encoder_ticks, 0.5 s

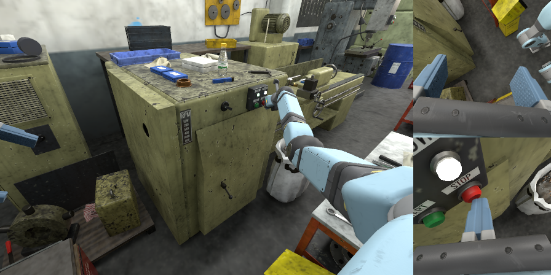R joints 55 40 27 35 19 -52 152, 712 -907 982, 69 -32 -64, -42 -91 0, 0. L joints 60 27 -40 105 102 -88 115, 535 69 1183, -19 -75 -63, -75 53 -40, 94. Torso joints 310. Camera 139 -53 1400, 67 -50 -55, -60 -80 0
2671,2500,2354,2441,2263,1453,3781,0,2734,2352,1592,3246,3206,1050,3358,94,310

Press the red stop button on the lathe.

2700,2502,2343,2398,2254,1475,3776,0,2734,2352,1592,3245,3206,1049,3358,94,310
